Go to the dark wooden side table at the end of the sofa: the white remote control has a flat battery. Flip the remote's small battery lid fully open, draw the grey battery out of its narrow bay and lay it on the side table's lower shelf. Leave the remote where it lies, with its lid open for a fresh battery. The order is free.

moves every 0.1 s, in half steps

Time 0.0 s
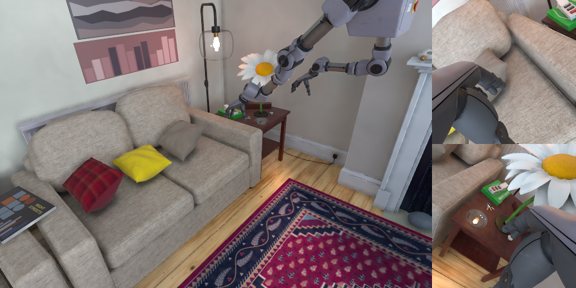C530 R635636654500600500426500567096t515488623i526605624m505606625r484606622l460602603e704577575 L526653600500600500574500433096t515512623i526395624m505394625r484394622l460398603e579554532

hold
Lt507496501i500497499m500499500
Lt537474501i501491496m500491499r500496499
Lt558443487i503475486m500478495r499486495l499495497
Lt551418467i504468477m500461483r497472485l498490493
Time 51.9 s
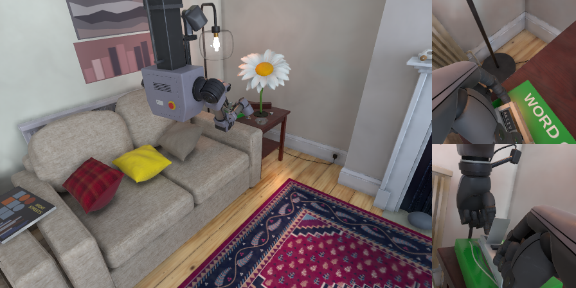C530 R525689717453572552509446584000t521544580i520542622m505544575r489540566l473538560e504664603 L512690744544588483546461420025t515483624i523428625m505457573r489460565l473462558e456639663

Ri500495498 Lt500492499
Ri499493497 Lt500494499i500506499m500500498
Lt500493499i499508499r500499499l500499499
Lt500492499i499509498m500500499r500499499
Lt500491499i499511498m500500499r500499499l500499499
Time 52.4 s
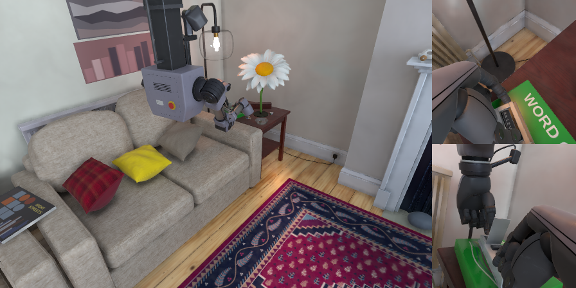C530 R525689717453572552509446584000t521544580i520541622m505544575r489540566l473538560e504664603 L512690744545588482546460421023t515481624i523429625m505457570r489459562l473461556e456639664

Lt500489498i499512497m500500499r500500499l500500499
Lt501487498i499513497m500500498r500500499l500500499
Ri500495497 Lt501486498i499515497r500500499l500500499
Lt501485497i499516496r500500499l500500499
Ri500496498 Lt501484497i499517496r500500499l500500499
Ri500497498 Lt501482496i499518495m500499499r500500499l500500499
Lt501481496i498519495r500500499
Lt501480495i498520494m500500499r500499499l500500499
Lt501479495i498521494m500500499r500499499
Ri500496498 Lt501478494i498522493m500500499l500499499
Ri500495498 Lt502477494i498523492m500500499r500500499
Lt502475494i498524492m500500499r500500499
Ri500494497 Lt502474493i498525491m500500499r500500499l500500499
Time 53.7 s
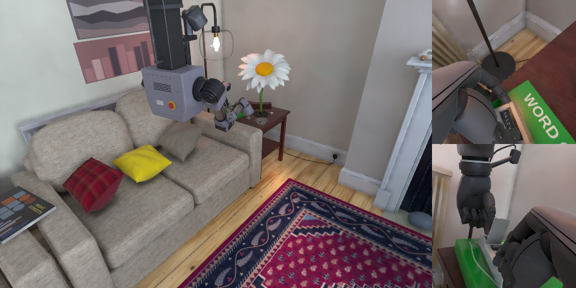C530 R525689717453572552509446584000t521544580i520541622m505544575r489540566l473538560e504664603 L512690744545588482546460421022t515480624i523430625m505456566r488458558l472461553e456639664

Lt502473493i498526491m500500499r500500499
Lt503472492i498527490m500500499l500500499
Lt503471491r500500499
Lt503470491i498528490m500499499r500499499
Lt503469491i498529489m500499499
Lt503468490i497530488r500499499l500499499
Lt503467489i497531487m500500499
Lt503466489i497532487m500500499r500500499
Ri500494497 Lt504466489m500500499
Lm500500499
hold
Ll500500499
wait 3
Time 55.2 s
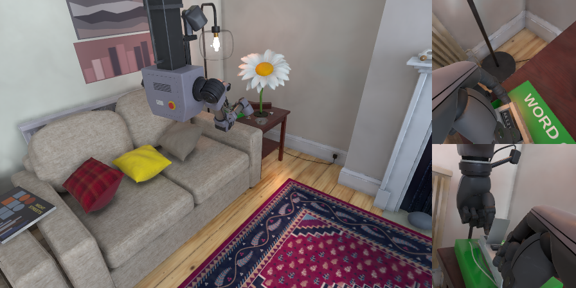C530 R525689717453572552509446584000t521544580i520541622m505544575r489540566l473538560e504664604 L512690744545588482547460421022t515480625i522431625m505455563r488457556l472460551e456639664

L497502497495502497500t504468490i498529489
L496502499488502493500t504472492i498526491
L496500499484502492500t503474493i498524492
L496500499484502492500t503476494i498522493
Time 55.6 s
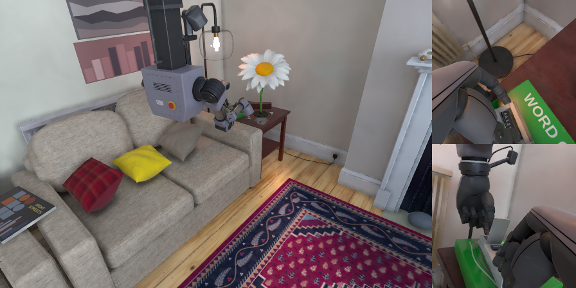C530 R525689717453572552509446584000t521544580i520541622m505544575r489540566l473538560e504664604 L512690744548584476545453424023t515480625i523430625m505455563r488457556l472460550e455637667

Ri500495497 L496502499484502492500t503478494i498521493
L496502499484500492500i498520494
L496500499486500491500t503479495i498519494
L496502499486502491500
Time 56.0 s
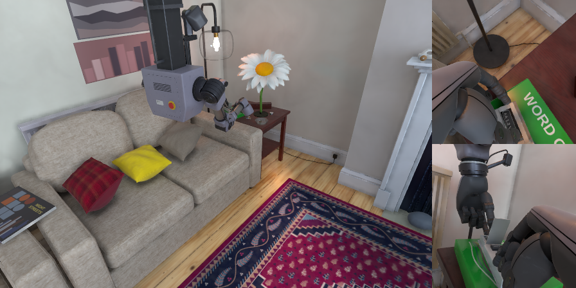C530 R525689717453572552509446584000t521544580i520541621m505544575r489540566l473538560e504664604 L512689745553578467541442430022t515480624i523430625m505455563r488457556l472460550e453632672

L497502497490502494500t502480496i498518495
Lt502481496
Lt501482496
Ri500494497
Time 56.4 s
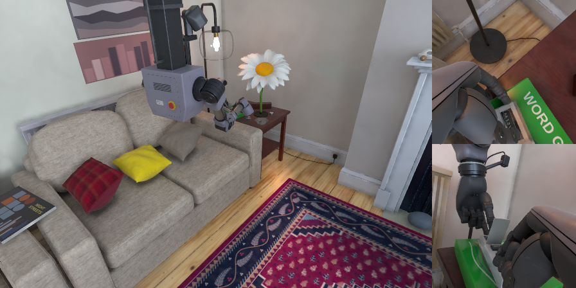C530 R525689717453572552509446584000t521544580i520541621m505544575r489540566l473538560e504664604 L512689745555575464539438432022t515480625i523430625m505455563r488457556l472460550e453630673

hold
hold
Ri499493496
hold
hold
hold
hold
hold
hold
hold
hold
hold
Lt502483496
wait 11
Li498517495
L499502496t501492499i499508498
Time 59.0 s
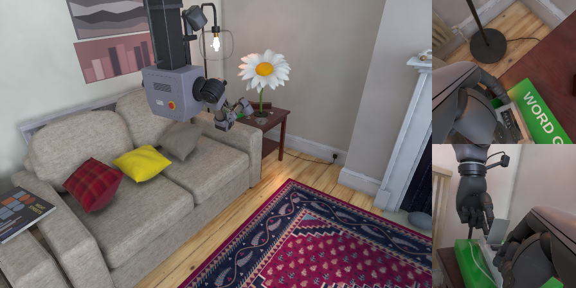C530 R525689717453572552509446584000t521544580i520540621m505544575r489540566l473538560e504664604 L512689745555575464539438432022t515480624i523430625m505455563r488457556l472460550e453630673

Lt500501500i500500501
L497500497i500499500
Lt500501500
Lt500502500i500500499
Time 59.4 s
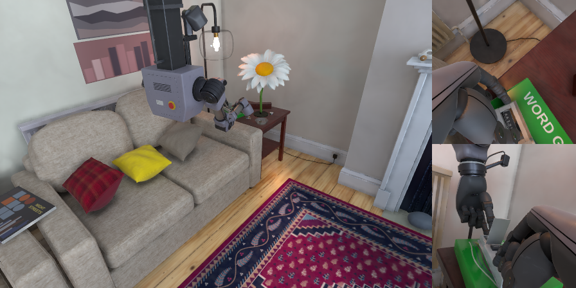C530 R525689717453572552509446584000t521544580i520541622m505544575r489540566l473538560e504664604 L512689745555575464539438432024t515480625i523428626m505455563r488457556l472460550e453630674

L498498499t500502500i500499500
L496492501t500504500i500496500
L495484503t500504500
L495478503504508499500t500502500i500498500m500501505r500502504l500502504
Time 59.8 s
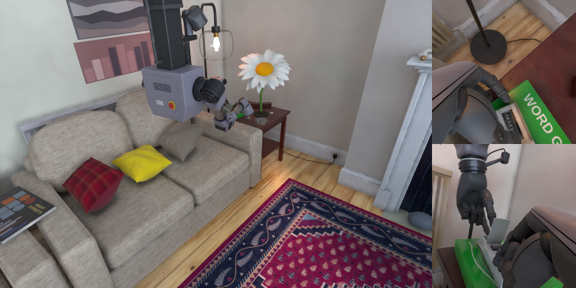C530 R525689717453572552509446584000t521544580i520541622m505544575r489540566l473538560e504664604 L511686746555575463538438431030t515484625i523424626m505455563r488457556l472460551e453629674

L496474501508518498500t500496500i500502500m500501511r500503510l501503509
L499480496512526497500t500494500i499505500
L501486496514530497500t500494500
L502494493514532497500t500495500i500505500m500500502
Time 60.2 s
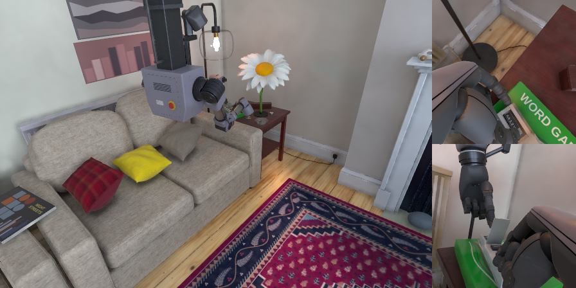C530 R525689717453572552509446584000t521544580i520541622m505544575r489540566l473538560e504664604 L511682746549578460523445420021t515479625i523429626m505456574r489460566l473463559e452632673

L503498495515532494500t500495500i500504500
L502502493515532494500t500495499i499505499
L500504492513532495500t500499500i500501500
L502500493515532494500t500499500
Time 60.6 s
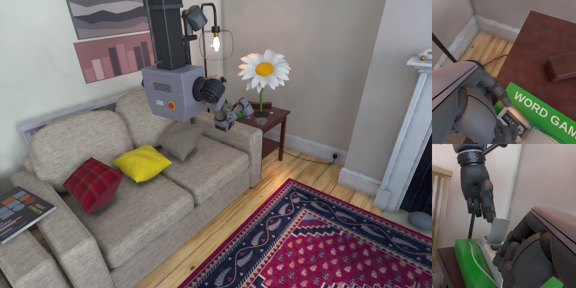C530 R525689717453572552509446584000t521544580i520541622m505544575r489540566l473538560e504664604 L512682745542580458500454411015t515475624i522433625m505456574r489460566l473463559e450636672

L503502495516532496500t500501500
L502502493514532497500
L501500494515532494500
L501500494515532494500
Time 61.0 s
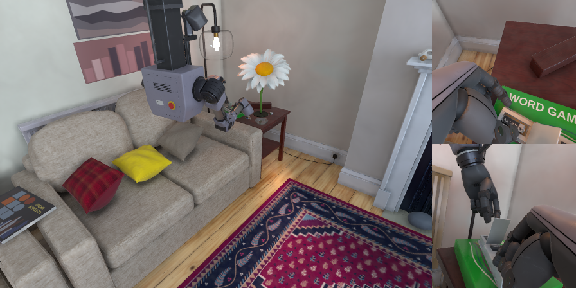C530 R525689717453572552509446584000t521544580i520541622m505544575r489540566l473538560e504664604 L512682744535584459477465409016t515475624i522432626m505456574r489460566l473463559e449639671

L502504491516532496500
L502502491516532496500
L502502491515534494500
L502500493513534495500
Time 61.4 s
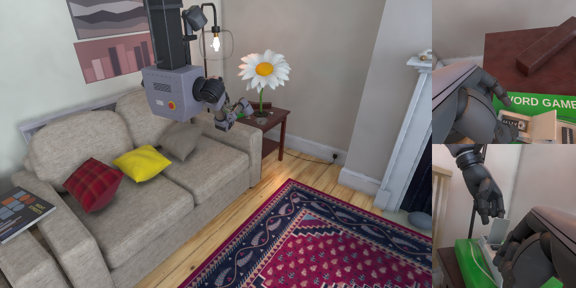C530 R525689717453572552509446584000t521544580i520541622m505544575r489540566l473538560e504664604 L513682743527588461454476415016t515475624i522432626m505456574r489460566l473463559e448640671

L501502494514532497500
L501502494516532496500
L502502491515532494500
L502502491513532495500
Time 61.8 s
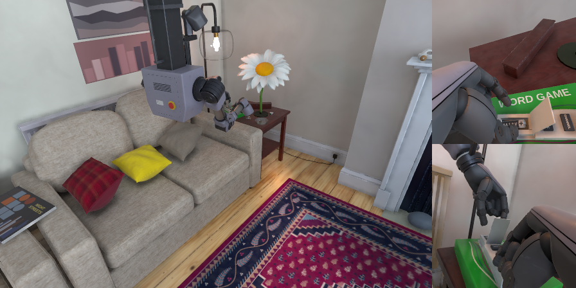C530 R525689717453572552509446584000t521544580i520541622m505544575r489540566l473538560e504664604 L513682743521591465434487426016t515475624i522432626m505456574r489460566l473463559e447640671

L502502491513530495500
L501502494510520498500
hold
hold
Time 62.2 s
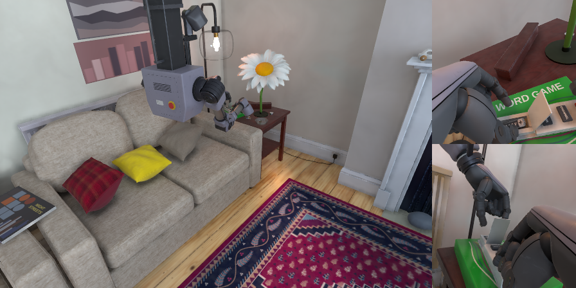C530 R525689717453572552509446584000t521544580i520541622m505544575r489540566l473538560e504664604 L514682742518593468425492434016t515475624i522432626m505456574r489460566l473463559e446640672

L500504492507498504500t500499500i500502500
L503506485517498510500t500496500i500505500
L504508481522498513500
L504508483522498513500t500496500i500505500
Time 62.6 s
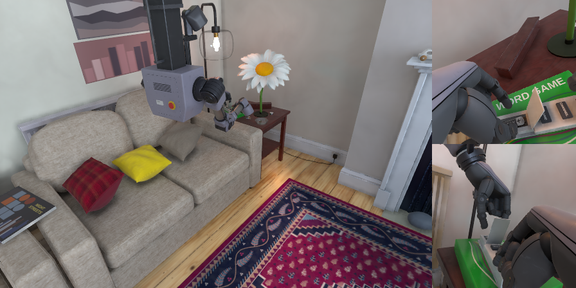C530 R525689717453572552509446584000t521544580i520541622m505544575r489540566l473538560e504664604 L514683740512597480427495432010t515472624i522436626m505456574r489460566l473463559e448644667

L503510485521498511500t500496500i500504500
L503510485519498512500
L503510485517498512500t500501500
L503512487514500509500t500496499i499506498m500500499r500500499l500500499
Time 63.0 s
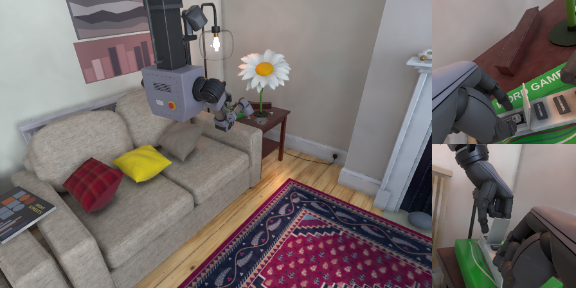C530 R525689717453572552509446584000t521544580i520541622m505544575r489540566l473538560e504664604 L515685739503600494428498431006t515469624i522440626m505456574r489460566l473463559e452648659

L502512491509500504500t500500501i500501500m500500501r500499500l500499500
L499514494t500499500i500501500m500500501r500499500
L499512496t501496499i500503499m500500499r500500499l500500499
L499512496t500499500i500498500m500500499r500501500l500500501
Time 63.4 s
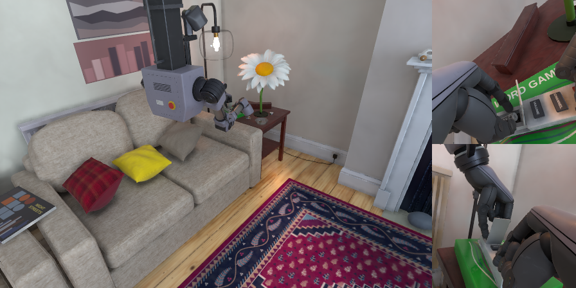C530 R525689717453572552509446584000t521544580i520541622m505544575r489540566l473538560e504664604 L515687738502600497428499430001t515466624i521444625m505456574r489460565l473462559e452649657

L499512496m500500499
L497512497m500500501r500500501l500500501
L497508497
hold
